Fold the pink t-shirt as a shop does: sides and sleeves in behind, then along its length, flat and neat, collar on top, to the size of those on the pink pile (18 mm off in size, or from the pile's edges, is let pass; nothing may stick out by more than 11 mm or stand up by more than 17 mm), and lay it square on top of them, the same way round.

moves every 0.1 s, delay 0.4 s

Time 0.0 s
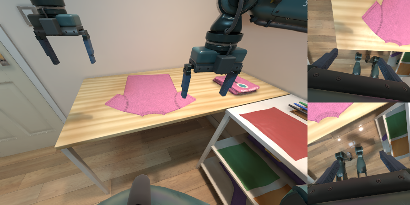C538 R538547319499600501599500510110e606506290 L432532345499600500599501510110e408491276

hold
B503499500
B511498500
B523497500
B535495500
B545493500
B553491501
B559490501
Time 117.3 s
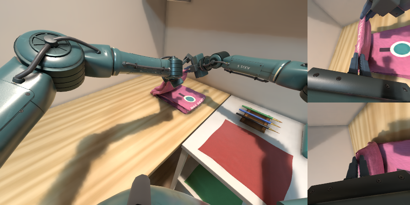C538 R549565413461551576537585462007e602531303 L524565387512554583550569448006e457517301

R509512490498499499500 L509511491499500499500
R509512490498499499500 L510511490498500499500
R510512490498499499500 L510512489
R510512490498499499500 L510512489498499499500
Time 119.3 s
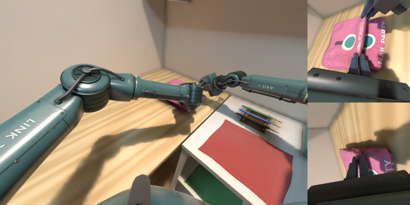C538 R567586395462563568545577455007e617537290 L541586369514561578556560443006e466532302

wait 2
R503500499500501500500 L502501499500501500500
R506501498499502500500 L504502499
R509502497499502500500 L507503498499502501500
R510503496500502499500 L508503497499502501500
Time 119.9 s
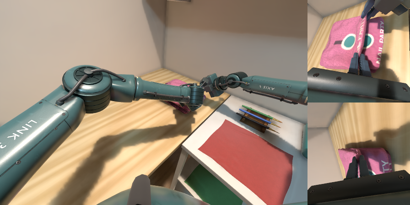C538 R567587394462563568545577455007e617537289 L542587369514562577557559443006e466532302

R510503495500502499500 L509503497499502500500
R510502495500502500500 L508502497
R510502495500502500500 L508502496499502499500
R509503495500502500500 L508502496
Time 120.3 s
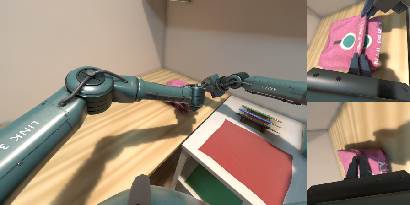C538 R570587393464563569544576453007e618537288 L544588368515563577555559441006e467533302

R508502495 L507502496499501499500
R506502496499501500500 L505501496
R504501497 L503501498500501500500
hold
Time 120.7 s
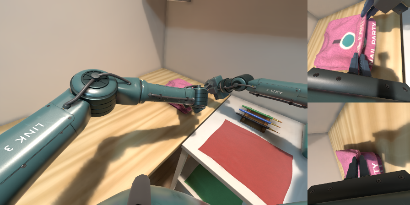C538 R574588391466563570543576452007e621537285 L547589367518563575554558439006e469534301

hold
hold
hold
hold
